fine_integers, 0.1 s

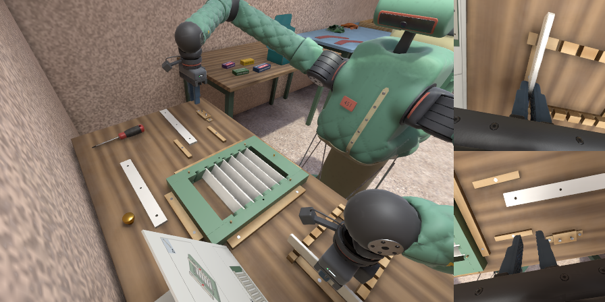R 701 -340 158, 0 1 -100, 11 -99 -1, 22. L 719 312 61, 0 0 -100, -100 -10 0, 6. Camera 990 320 532, -42 -62 -67, -84 54 3
70147,-34010,15768,-31279,-1697,1,2205,71879,31234,6119,23253,-21117,-21,585

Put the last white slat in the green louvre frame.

70132,-34004,15780,-31279,-1694,0,2205,72148,29647,8966,23465,-21315,287,0
